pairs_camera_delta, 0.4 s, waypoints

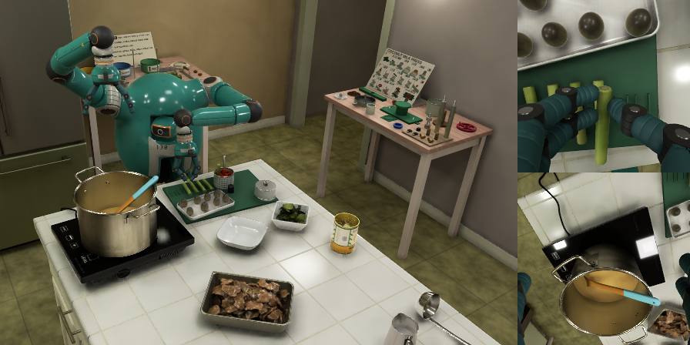R -499 -210 1704, -3 92 40, 96 -9 27, 126, tips 0 -75 146, 12 74 147, -12 74 147. L -278 18 1999, 3 95 32, -94 13 -32, 6, tips 0 12 144, 12 -12 146, -12 -12 146. Base. Camera 1115, 6 -87 -50

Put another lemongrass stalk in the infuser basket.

R: position x=+0 y=+0 z=+0 thumb thumb_x=+0 thumb_y=+0 thumb_z=+0 index index_x=+0 index_y=+0 index_z=+0 middle middle_x=+0 middle_y=+0 middle_z=+0 | L: position x=+34 y=-64 z=-13 rotation rx=-22.5 ry=+8.8 rz=+8.8 grip=-6 thumb thumb_x=+0 thumb_y=-11 thumb_z=-5 index index_x=+0 index_y=+8 index_z=-3 middle middle_x=+0 middle_y=+9 middle_z=-4
